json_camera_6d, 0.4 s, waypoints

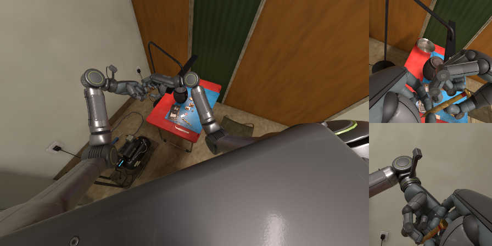R -195 -154 659, -68 55 48, -71 -67 -24, 9, tips 21 37 128, 21 75 130, 8 52 88, -12 48 79, -26 47 71. L -200 -134 673, 74 57 35, -8 59 -80, 0, tips 21 -43 128, 23 -65 129, 8 -53 75, -12 -51 67, -26 -49 61. Camera 804, 0 -52 -85
{"right": {"position": [-0.195, -0.154, 0.659], "rotation": [-0.189, 0.500, -0.845, -0.705, -0.668, -0.237], "gripper": 0.009, "thumb": [0.021, 0.037, 0.128], "index": [0.021, 0.075, 0.130], "middle": [0.008, 0.052, 0.088], "ring": [-0.012, 0.048, 0.079], "little": [-0.026, 0.047, 0.071]}, "left": {"position": [-0.200, -0.134, 0.673], "rotation": [0.665, -0.569, -0.484, -0.076, 0.593, -0.802], "gripper": 0.000, "thumb": [0.021, -0.043, 0.128], "index": [0.023, -0.065, 0.129], "middle": [0.008, -0.053, 0.075], "ring": [-0.012, -0.051, 0.067], "little": [-0.026, -0.049, 0.061]}}

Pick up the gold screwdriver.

{"right": {"position": [-0.195, -0.154, 0.659], "rotation": [-0.189, 0.500, -0.845, -0.705, -0.668, -0.237], "gripper": 0.000, "thumb": [0.021, 0.042, 0.128], "index": [0.022, 0.067, 0.130], "middle": [0.008, 0.052, 0.088], "ring": [-0.012, 0.048, 0.078], "little": [-0.025, 0.047, 0.071]}, "left": {"position": [-0.200, -0.134, 0.673], "rotation": [0.665, -0.569, -0.484, -0.076, 0.593, -0.802], "gripper": 0.000, "thumb": [0.021, -0.049, 0.124], "index": [0.024, -0.058, 0.124], "middle": [0.008, -0.053, 0.075], "ring": [-0.012, -0.051, 0.067], "little": [-0.025, -0.049, 0.060]}}
